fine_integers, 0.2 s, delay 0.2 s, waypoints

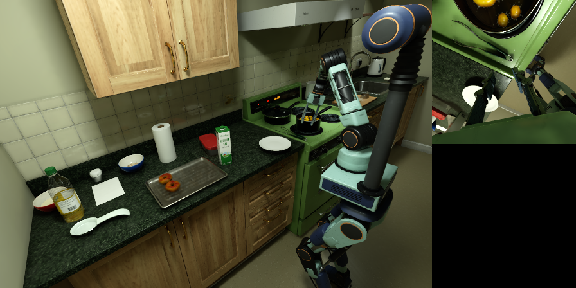R 418 -313 1036, 13 22 -97, -83 -51 -23, 48. Base. Camera -213 993 1626, 69 -55 -46, -66 -74 -10
41794,-31259,103572,-25195,13909,-148,4846,0,0,0

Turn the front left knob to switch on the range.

38329,-30672,103014,-19265,19321,2222,6216,23,67,-4
